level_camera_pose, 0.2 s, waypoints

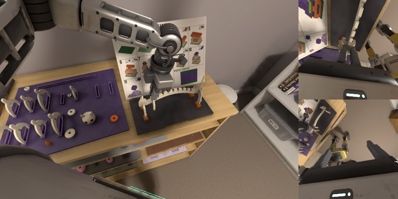R 319 -47 119, 0 100 0, 96 0 -29, 110. L 15 379 307, -16 99 -4, 29 0 -96, 13. Base. Head 17 53. Camera 506, 0 80 60, 100 0 0
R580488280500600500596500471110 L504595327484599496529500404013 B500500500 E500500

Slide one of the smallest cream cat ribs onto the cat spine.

L504595327484599496529500404000
